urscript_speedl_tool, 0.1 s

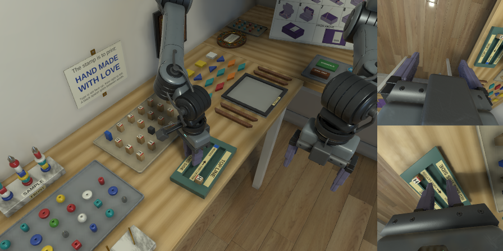R 9 657 520, 0 100 0, -56 0 83, 30. L 266 509 361, 0 100 0, -80 0 60, 94. Base. Camera 725, 0 71 70, 100 1 0

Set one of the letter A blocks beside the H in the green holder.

speedl(in_tool([0.021, 0.194, -0.004, 0.02, -0.01, 1.88]), a=5) # right
rq_move(174) # right
speedl(in_tool([0.000, 0.000, 0.000, 0.00, 0.00, 0.00]), a=5) # left
rq_move(0) # left
set_base([0.000, 0.000, 0.00])
